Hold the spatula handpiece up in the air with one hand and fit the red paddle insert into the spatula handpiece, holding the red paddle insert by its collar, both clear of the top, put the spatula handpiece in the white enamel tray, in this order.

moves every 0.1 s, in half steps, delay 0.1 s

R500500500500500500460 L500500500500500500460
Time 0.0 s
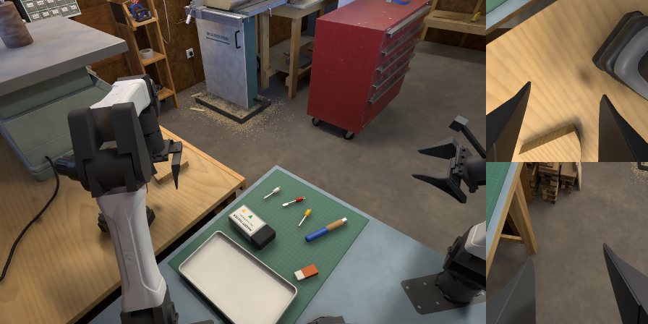C542 R601629384445566551550476583075 L438635375501600497401500483075

R491498493503490495460 L508498501500502500460
R475498486510476486462 L522496500502506500460
R455496475518458477500 L541494501504512497500
R437494466527438467500 L559490500508516497500
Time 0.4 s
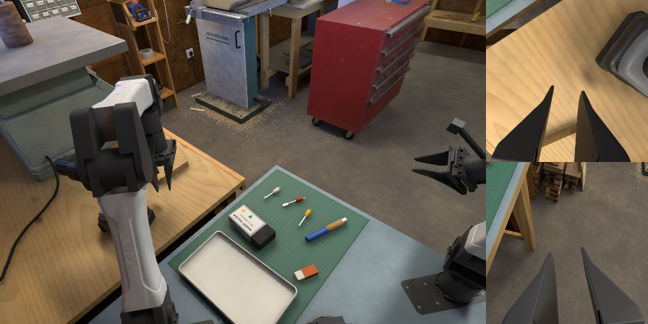C542 R597628382443567547535468588030 L442634375501600498401501487029

R430494461532426462500 L569488500508520497500
R430496459534422462500 L573486502510522496500
R432498461535422466500 L571488502509522494500
R433498463535420468500 L571488502509522494500
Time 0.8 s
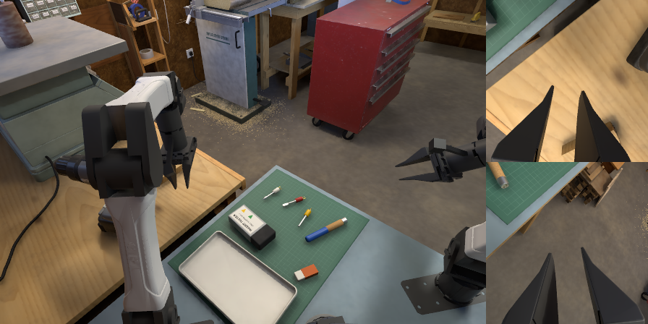C542 R583628374439573532478446581030 L456632375504600503400504501029

R437500466537420469500 L571488502509524494500
R440502468540418471500 L573490500509526494500
R446506469540418473500 L571492498509528494500
R448508470540418475500 L573494500509528494500
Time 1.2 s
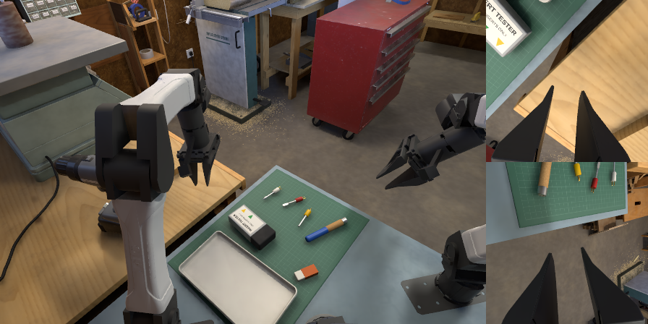C542 R572628368440578519436439546030 L468631376508599508401507516029

R453510474541416477500 L573496502509530494500
R455508475541416481500 L573496502511530494500
R458510479540416483500 L573498502513532494500
R462514480540416485500 L574500504513534494500
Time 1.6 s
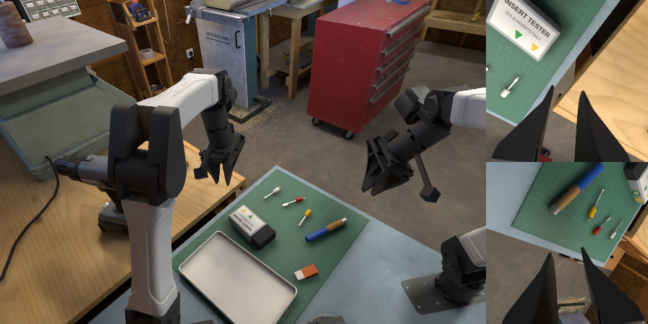C542 R561630362444583506418447478030 L485630377515598513408509538029

R466516481540414485500 L573504502513538492500
R469518483540414487500 L573506502513540492500
R469518487541412489500 L569512500515542491500
R474520488539412491500 L563518501515542491500
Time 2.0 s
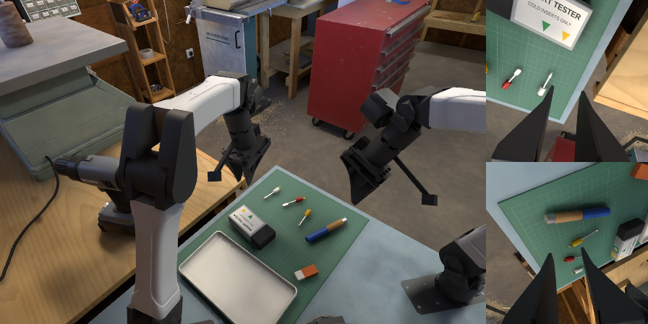C542 R555634358450587498445467423030 L499631378524595518422508562029

R478522490539412493500 L557524500513544492500
R481524493540412495500 L551524501515544491500
R485528492538412496500 L541528501515544491500
R489532494536410496500 L533532501515544491500
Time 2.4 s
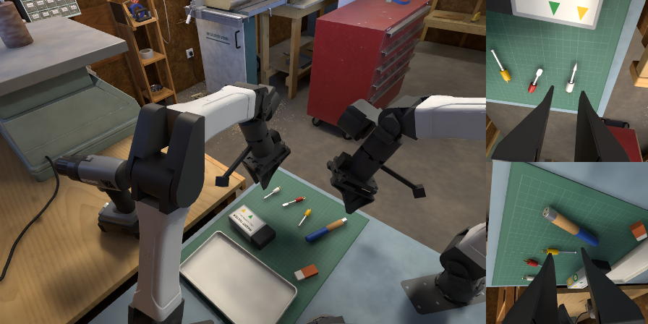C542 R551638357456590494501493400030 L509636378535592518444505582029

R493530495532422497500 L524530500513538492500
R495524497526438498500 L516524499511530494500
R498516498516460499500 L508512499508520497500
R498506500508480499500 L504502499
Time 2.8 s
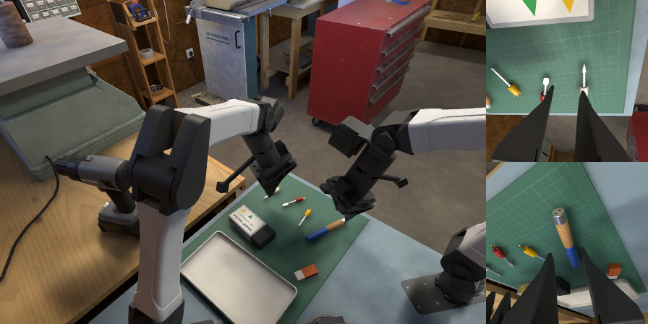C542 R549643356461592491543509410030 L512642378541589517462500592029

L504498497502504498500
R500500498 L504496497
hold
R496518501498504500500 L524498496502502498500
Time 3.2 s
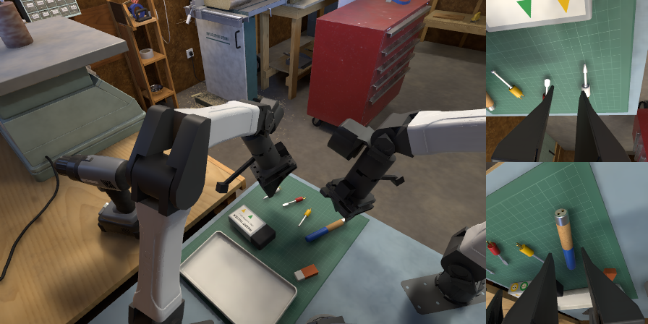C542 R549643356462592491545510411030 L512642378542589516463500593029

R491544506496510501500 L552502497505500495500
R489556504496510501500 L579510499509498490500
R490548500498506500500 L589518499510494488500
R496528499 L575526497508494488500
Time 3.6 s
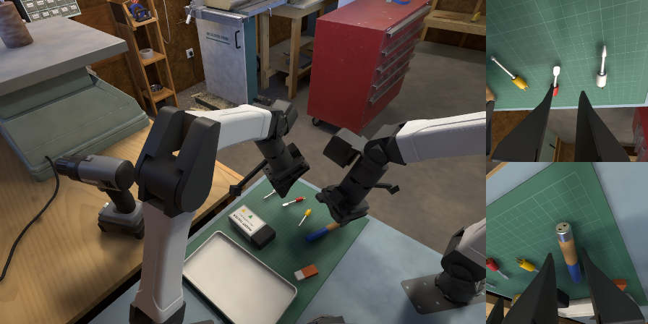C542 R547652357460591492540509409030 L525643378547586522461497592029

R498514498 L552534497505496493500
L530536499
L516530501500500500500
L508522499
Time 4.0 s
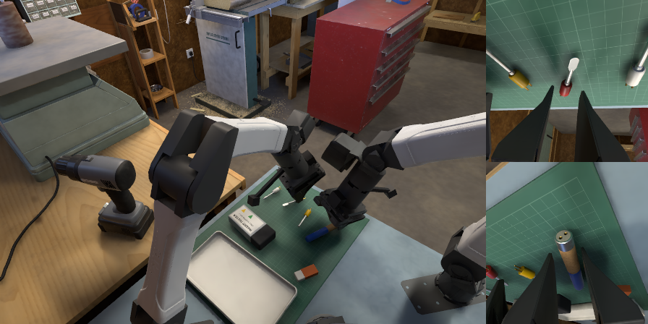C542 R547653357460591492540510409030 L533648378549583525460496591029

hold
hold
R502504498498500498470 L500506498500500500472
R501506496 L502508498
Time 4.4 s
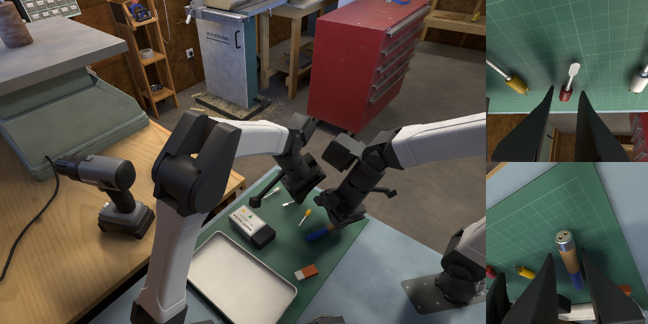C542 R547653357460591492540509409030 L533649378550583525460496591029

R499504494 L504508497
R499502496
hold
hold
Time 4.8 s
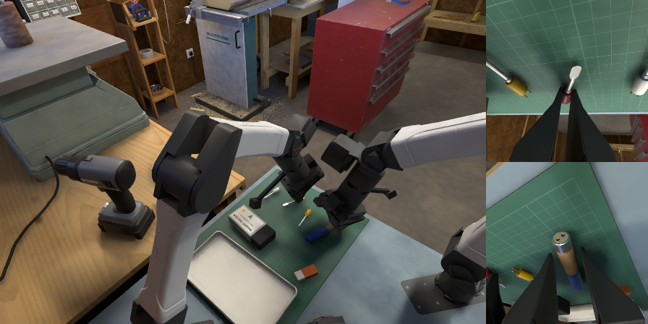C542 R547653356461591491540509409030 L533650378550583525460496592011

hold
L502504500
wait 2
R500476498
R500444500500504502500 L502500500
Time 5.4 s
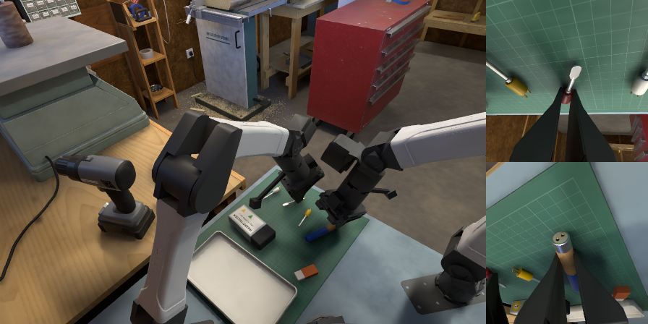C542 R547652356461592491540508409014 L533650378550583525460496592011

R496406503497520517500 L499480496
R490386504491536532500 L496452490498500498500
R490386504485546543500 L492416475493498485500
R490394504480548548500 L491388457490498467500
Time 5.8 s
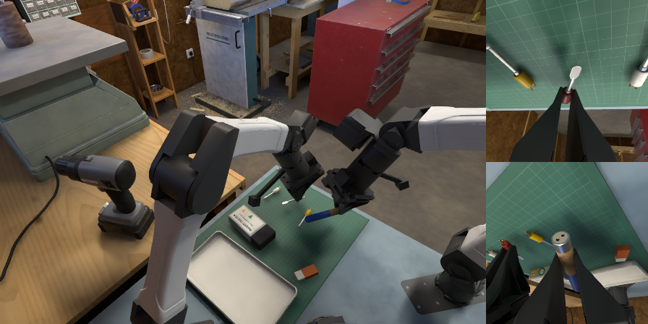C542 R546633357444583496519508402014 L532643376551583523459500591011

R490404502476546551500 L484378442484496452500
R488408500475542553500 L481388436481496446500
R486410498473538555500 L482404430476496445500
R484412499471536556500 L483412426476498445500
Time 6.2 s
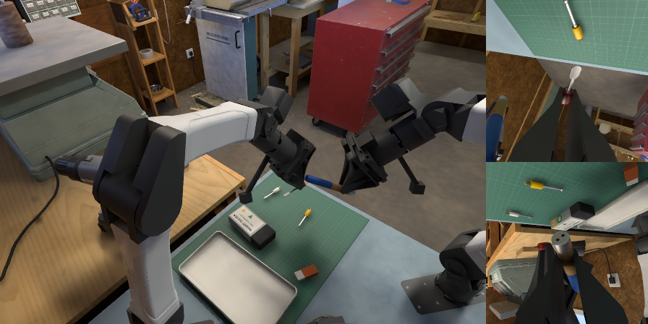C542 R544615357419559504488491401014 L529619364577562517461524589011

R481416497471530556500 L485416425476498445500
R479418495469526558500 L488414429476498445500
R479416495467522558500 L490416431476498443500
R479416495467518558500 L491418433478496443500
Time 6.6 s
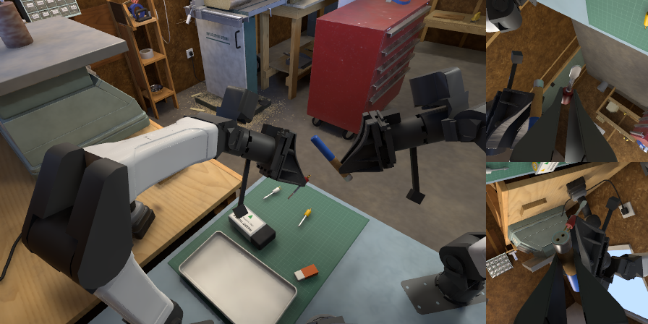C542 R541599356404526513478462410014 L527602351594531511473551582011

R478414492468514560500 L492420430478496443500
R478412488466508561500 L495420432478498443500
R476412488466504561500 L495422434478498443500
R473412486468500560500 L495424436476498443500
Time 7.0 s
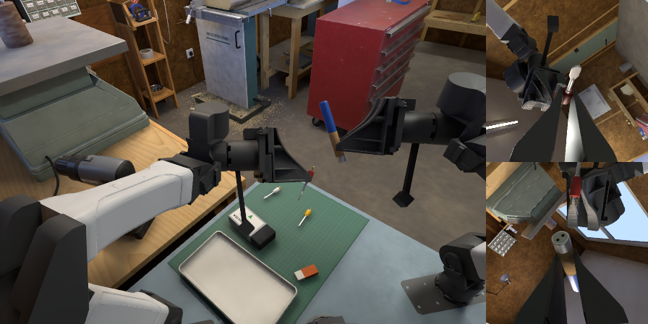C542 R536582355402489519492435425014 L526587338599495513494568573011

R470412481468494560500 L500424439476500441500
R470416481470488560500 L505424448478500443500
R473436482474488551500 L506438464482500452500
R477458484482490538500 L507452481488500464500
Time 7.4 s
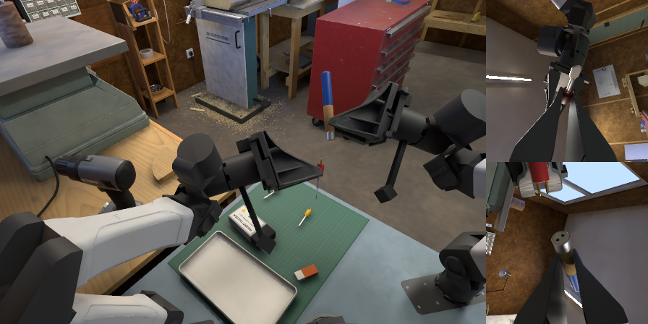C542 R530567352412457520524423441014 L527574329591463518519576562011

R488478488490492522500 L503472491494502477500
R497488494498496511500
L499492494499502496500
hold
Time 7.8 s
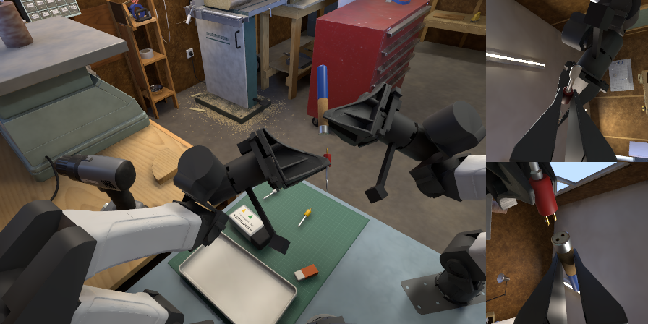C542 R528565351415450519533423446014 L528571329587456520525576559011

hold
R500496498499500504500 L492490499501502496500
R499496496497500505500 L488486502503504493500
R501496494497500507500 L491484506503506491500
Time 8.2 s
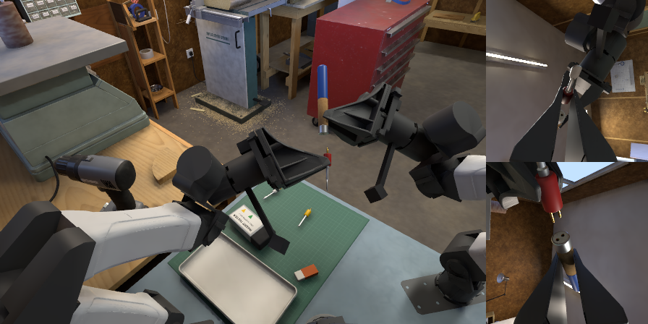C542 R528565351416450520534423446014 L527570328587455519527576559011

R501494494497498507500 L495484509
L497484509
L497486507
L499492506
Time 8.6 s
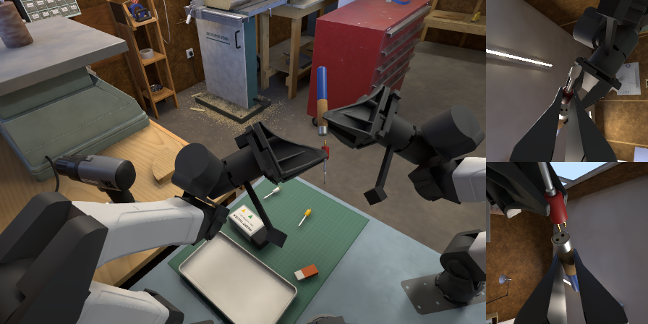C542 R528565350417449520536422448014 L526568330586452516530575559011

L501496504500500498500
hold
hold
L497498507
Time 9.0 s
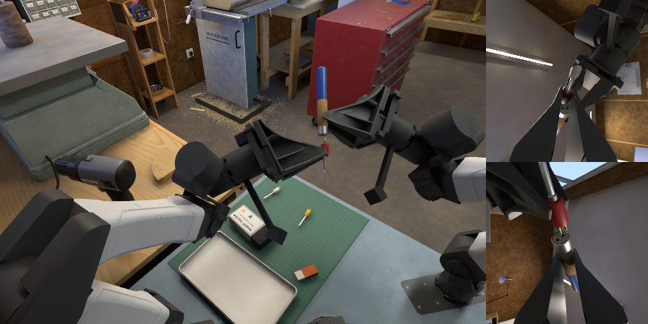C542 R528565350417449520536422448014 L526568330586452516531575559011

L496498511502496498500
L498498511
L499494506
L499494506
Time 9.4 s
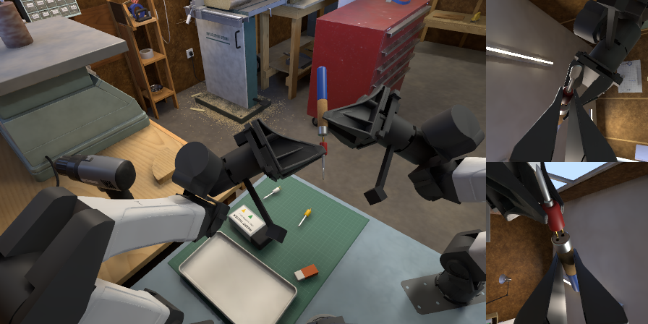C542 R528565350417449520536422448014 L526568332585451518530574560011

L499492506
R501496496 L499490508500498498500
R501498494500498502500 L496488511499496496500
R498506486502492498500 L494484515501492494500
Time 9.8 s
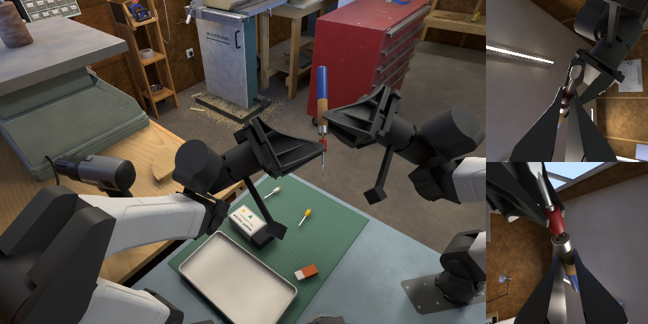C542 R528564350417448521536422448014 L526567333585451518530574560011

R494514479503488495500 L491480520501490492500
L491478520
R494514479503490493500
hold
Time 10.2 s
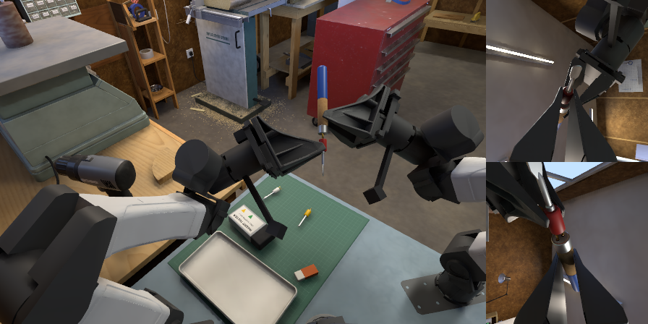C542 R528565350417448520536423448014 L526567333585451518530574560011

R495514481
R494516479501488494500 L490476524500486490500
R490530463502480487500 L482460538499478484500
R487544445505470481500 L473442555498470474500
R483560426506460475500 L460424574498460466500
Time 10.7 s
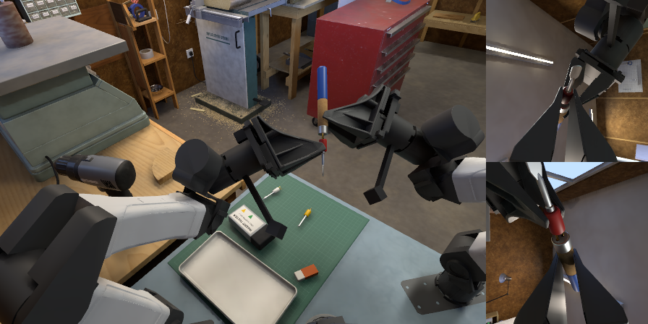C542 R528565350416449519536422449014 L526567333585450518530574560011

R482574408507448468500 L448404588499450460500
R483592389508438462500 L434386602498442452500
R483606375509430456500 L422374615497436446500
R485606377509430456500 L419374611497434444500
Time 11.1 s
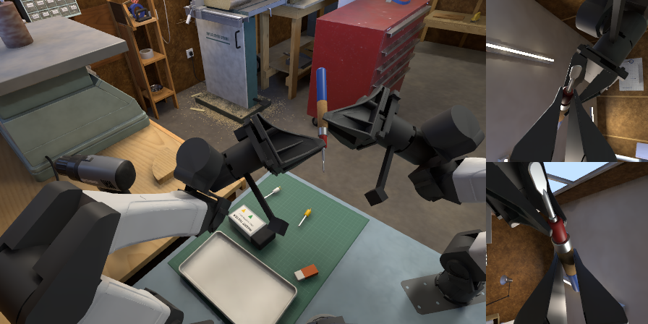C542 R528565348416449517537422449014 L525566335584449519531573561011

R485608377 L421374611
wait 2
R481594400505442461500 L437396594497446456500
R483574422505454469500 L452416577496456464500
R484556442504466477500 L468434560498466474500
R490536463502478486500 L481454542499476482500
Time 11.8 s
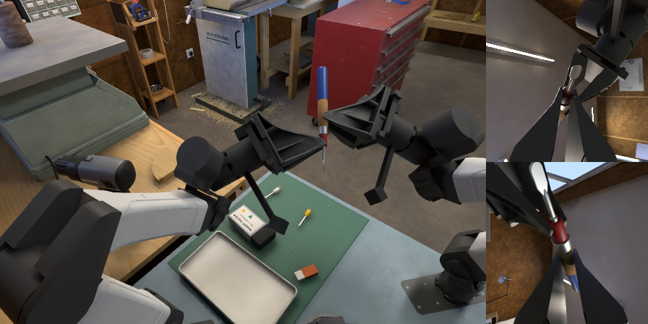C542 R528565349416448518536422448014 L526566335584449519531574560011

R495516483501490494500 L490476524499488492500
R502500502500500502500 L499494506500500500500
R508486513499508506500 L503508493501506506500
R513476518500512510500 L507516483501512508500
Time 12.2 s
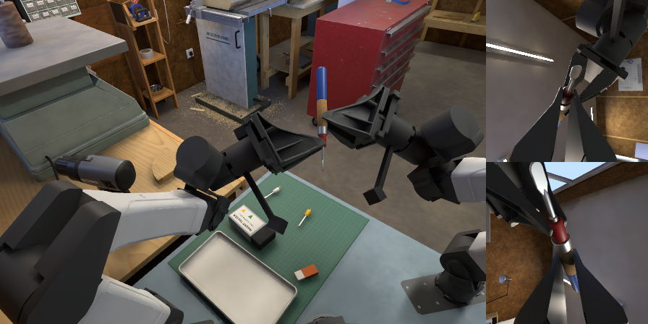C542 R528565351417449521535422448014 L526567334585451518530574559011

R513472518500512512500 L507516483501512508500
R513474514 L504514487
R509482505501506508500 L501504496501504504500
R503490493503500504500 L498494502500498498500
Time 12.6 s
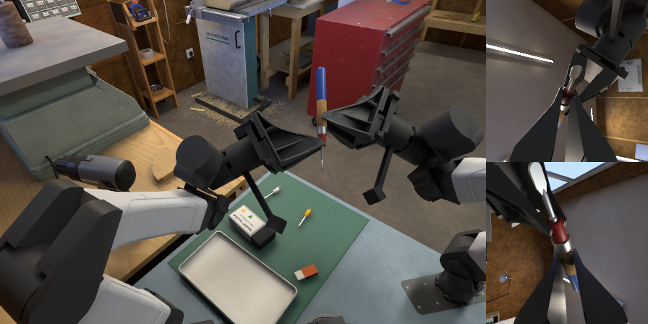C542 R528565351417449521535422449014 L526567334585451517530574559011

R503492493503498504500 L499492504
hold
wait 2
L498494502502498498529
hold
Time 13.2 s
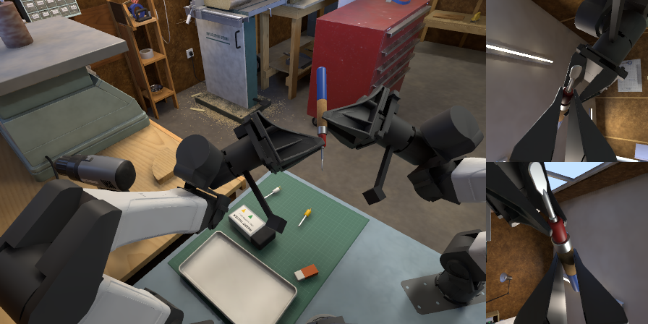C542 R528565351417449521535422449014 L526566335585451518530574559011

hold
hold
L489500504500498502500
L466508506499496506500
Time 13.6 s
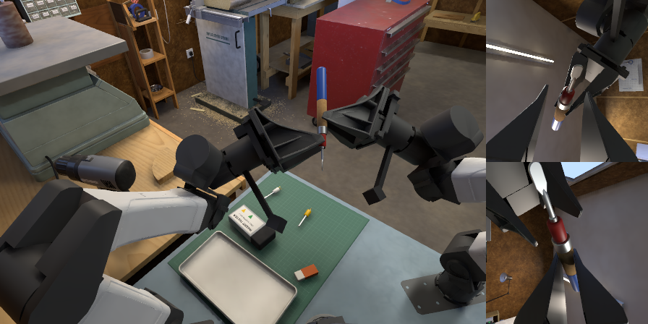C542 R528565351417449521535422449014 L526566335585451518530574560040

R493504495504498497500 L445520511497494521500
R477524494506498485500 L432530520494488538500
R456548493507500468500 L431532522492484550500
R441566488510498454500 L433528522493484556500
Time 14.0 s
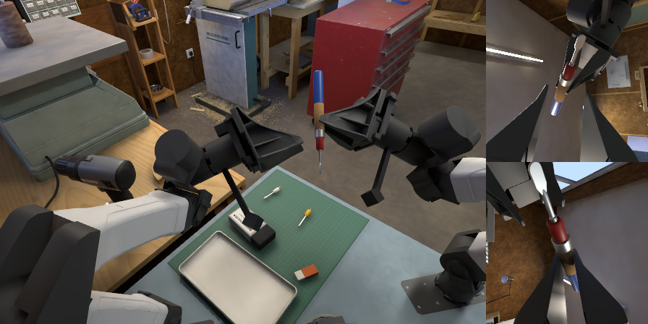C542 R525569350413455520529420448014 L515570338591468525512580559040

R436574482513498445500 L435526521495484556500
R441574476512498441500 L437522523495484556500
R447572473512498441500 L435520523495484556500
R451570472514498441500 L431518526498484557500
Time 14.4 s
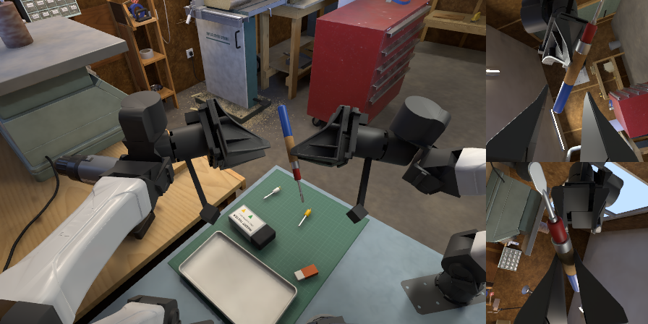C542 R513586347402491517498418443014 L502576344593506536475581552040

R451570474514498439500 L424522531496482558500
R453568472512498439500 L417526538494482558500
R454568469512498439500 L408528544492482558500
R456570467512498439500 L398530554489482557500
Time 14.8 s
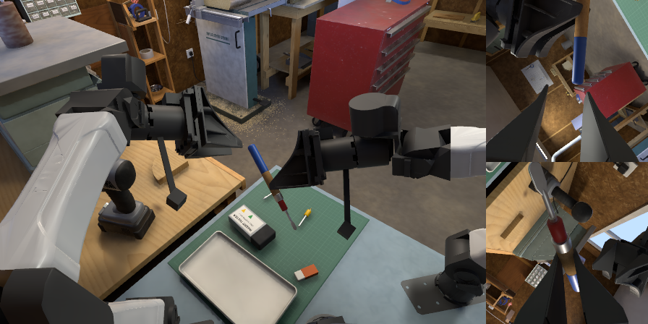C542 R504599342405527516469429437014 L489579350582536545444568547040

R458570469512498441500 L404526553490486546500
R458574469512498441500 L419520546493490532500
R458578467512498439500 L446510529497494517500
R459584462512498439500 L472504515497496507500
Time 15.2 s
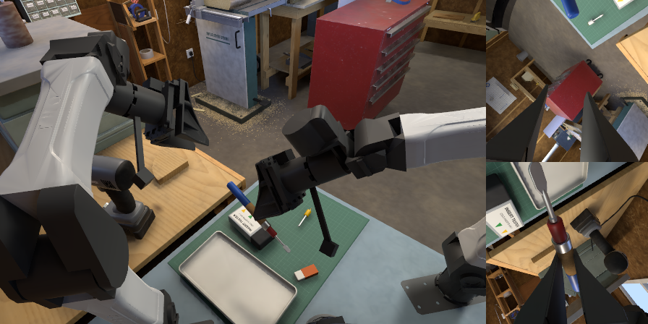C542 R496617335428567519442457431014 L470585361561562549421548538040

R459592460512498439500
R460604456510498439500
R465608459508498450500
R474600468505498469500
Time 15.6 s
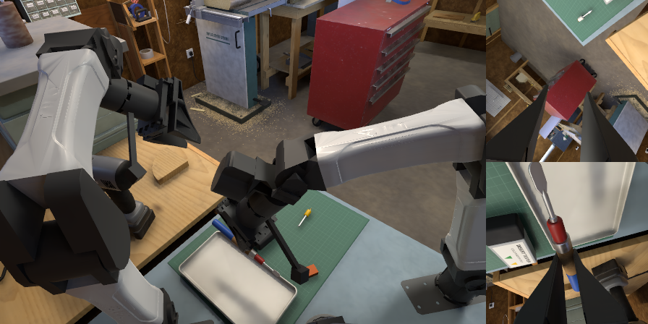C542 R487636327461589524431489428014 L468585362560563549420547537040

R484580480504500485500
R488556488501500496500
R489536494
R495524497
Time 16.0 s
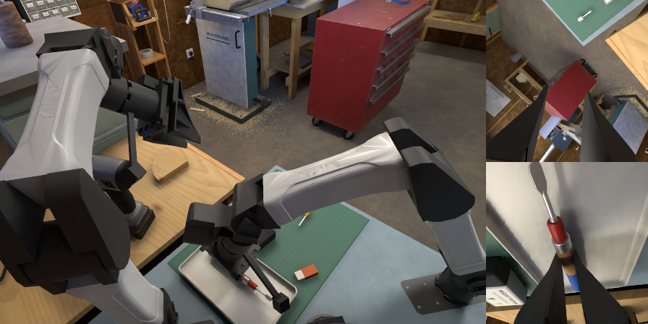C542 R485650323470592525431497428014 L468585362560563549420547537040

R500520498
hold
hold
R502520498500500498522
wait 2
